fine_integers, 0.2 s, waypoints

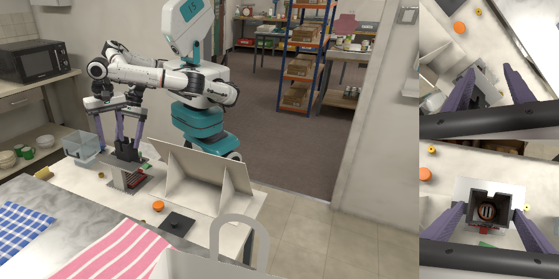R 459 34 199, 41 17 -89, 39 -92 0, 95. L 569 179 317, 0 0 -100, 99 -13 0, 56. Base. Camera 889 1083 810, -57 -66 -48, -76 66 0
45886,3377,19913,-29127,-5844,-6903,9524,56946,17900,31666,-23624,-20699,-31,5571,0,0,0

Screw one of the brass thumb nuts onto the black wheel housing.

45039,3033,21804,-29109,-5831,-6913,9524,56915,17870,31653,-23622,-20696,-32,5571,-6,3,1
